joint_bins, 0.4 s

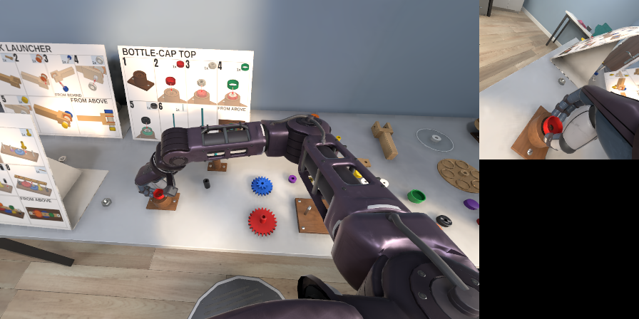R joints 72 18 -86 105 63 -57 17, 428 121 52, 0 0 -100, 33 95 0, 25, tips 13 19 104, 20 56 106, 5 57 105, -8 35 51, -18 34 46. Torso joints 607. Base. Head -16 52. Camera 123 -22 521, 59 -17 -79, -28 -96 0

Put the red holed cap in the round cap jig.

127 128 127 128 127 129 128 31 128 128 128 128 128 128 128 128 128 128 128 128 128 128 128 128 128 128 128 128 128
